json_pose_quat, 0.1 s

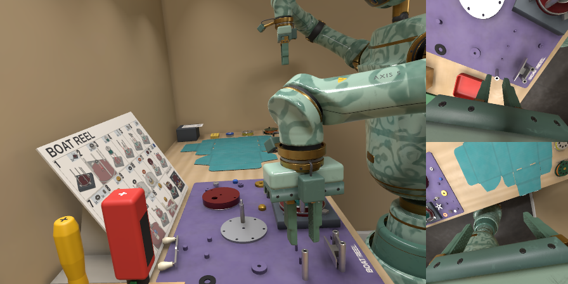R 391 -238 371, 0 0 -100, 0 -100 0, 110. L 406 483 90, 0 0 -100, -96 -27 0, 25. Base. Camera 446 907 358, 21 -95 -24, -98 -19 -10
{"right": {"position": [0.391, -0.238, 0.371], "rotation": [0.000, -1.000, 0.000, 0.001], "gripper": 0.110}, "left": {"position": [0.406, 0.483, 0.090], "rotation": [0.001, -0.798, 0.603, 0.000], "gripper": 0.025}, "base": [0.000, 0.000, 0.000]}

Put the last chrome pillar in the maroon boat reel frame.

{"left": {"position": [0.407, 0.483, 0.088], "rotation": [0.002, -0.798, 0.603, 0.000]}}
